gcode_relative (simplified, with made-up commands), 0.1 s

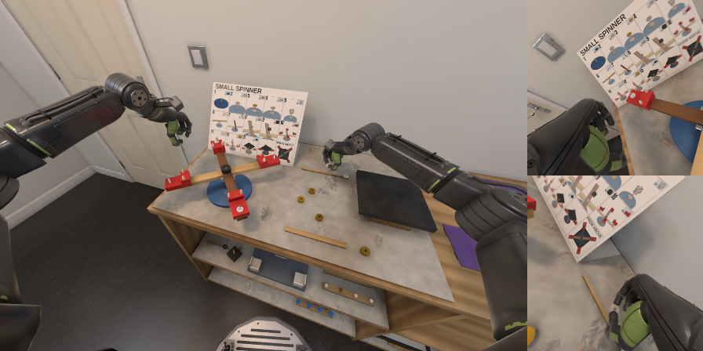R 656 -226 56, 0 1 -100, 97 25 0, 4, tips 18 32 107, 18 58 108, 7 43 69, -9 41 61, -21 40 55. L 617 308 180, 0 0 -100, -99 15 0, 15, tips 17 -25 107, 17 -68 108, 6 -43 74, -10 -40 66, -21 -39 59. Base. Head 3 44. Camera 106 5 516, 72 4 -69, 5 -100 0

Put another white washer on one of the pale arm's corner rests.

T1 G91 G1 X0.1 Y0.1 Z7.1 A0.0 B0.0 C0.0 S0.8
T2 G91 G1 X0.0 Y0.0 Z0.0 A0.0 B0.0 C0.0 S15.2
